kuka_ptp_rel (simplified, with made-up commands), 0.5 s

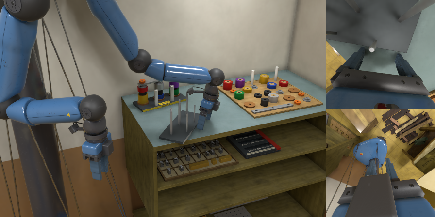R joints 9 -31 135 0 -104 0, 240 -239 122, 0 0 -100, -15 -99 0, 30. L joints 13 21 62 -5 -93 -25, 505 329 15, -18 4 -98, 22 98 0, 88. Torso joints 831. Base. Camera 623 -1094 808, -19 87 -46, 98 20 -1

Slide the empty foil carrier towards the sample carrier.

R: PTP_REL {A1 -0.08, A2 -0.61, A3 0.47, A4 -0.01, A5 0.31, A6 0.07}
L: PTP_REL {A1 2.67, A2 -4.32, A3 6.55, A4 0.50, A5 -2.55, A6 3.02}
SET_base({forward 0.3, left -0.1, turn_left -0.10})
